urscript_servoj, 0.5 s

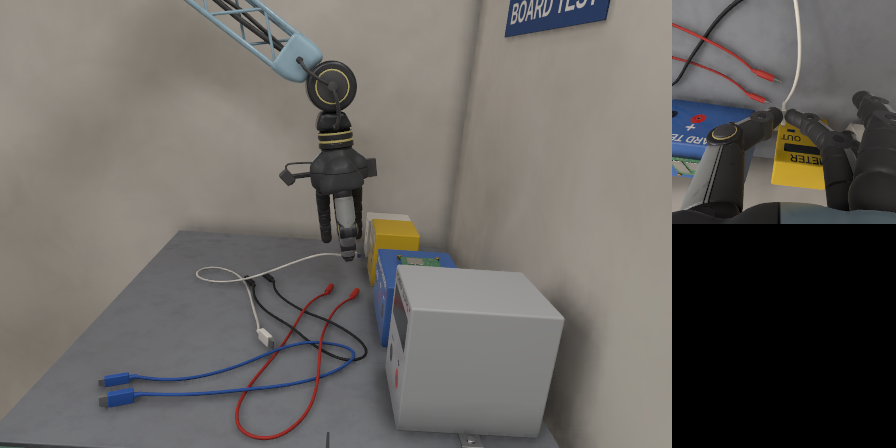R joints -23 77 -46 68 53 47 -90, 927 -42 75, 13 -12 -98, 48 88 -5, 1, tips 0 -14 176, 30 94 176, 0 11 178, -30 95 176. Torso joints 677. Camera 413 -744 378, 55 79 -29, 83 -55 7
servoj([-0.3947, 1.3433, -0.7997, 1.1907, 0.9299, 0.8171, -1.5679])
rq_move(253)
set_thumb([0.000, -0.014, 0.176])
set_index([0.030, 0.094, 0.176])
set_middle([0.000, 0.011, 0.178])
set_ring([-0.030, 0.095, 0.176])
set_torso([0.677])

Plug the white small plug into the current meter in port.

servoj([-0.5581, 1.3519, -0.9506, 1.2993, 0.9005, 0.7422, -1.3159])
rq_move(255)
set_thumb([0.000, -0.006, 0.173])
set_middle([0.000, 0.000, 0.173])
